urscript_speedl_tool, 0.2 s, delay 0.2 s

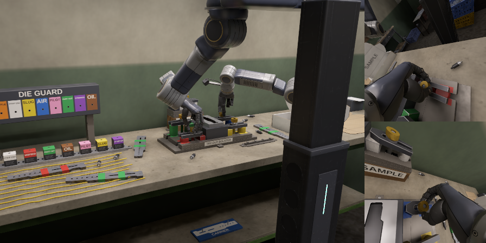R 202 408 1611, 0 100 0, 7 0 100, 20, tips 7 31 123, 25 65 125, 7 67 125, -10 40 62, -21 39 56. L 46 429 1409, 1 100 -2, -93 1 36, 14, tips 20 -34 123, 25 -58 124, 7 -67 125, -10 -43 56, -22 -42 51. Base. Camera 518, 0 27 96, 100 -1 0

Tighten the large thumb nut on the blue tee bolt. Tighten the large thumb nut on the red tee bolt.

speedl(in_tool([0.000, 0.000, 0.000, 0.00, 0.00, 0.00]), a=5) # right
rq_move(242) # right
set_thumb([0.006, 0.005, -0.005]) # right
set_index([-0.001, -0.006, 0.000]) # right
set_middle([-0.001, -0.005, 0.001]) # right
set_ring([0.000, 0.004, -0.007]) # right
set_little([-0.002, 0.005, -0.006]) # right
speedl(in_tool([0.000, 0.000, 0.000, 0.00, 0.00, 0.00]), a=5) # left
rq_move(255) # left
set_thumb([0.000, 0.000, 0.000]) # left
set_index([0.000, 0.000, 0.000]) # left
set_middle([0.000, 0.000, 0.000]) # left
set_ring([0.000, 0.000, 0.000]) # left
set_little([0.000, 0.000, 0.000]) # left
set_base([0.000, 0.000, 0.00])
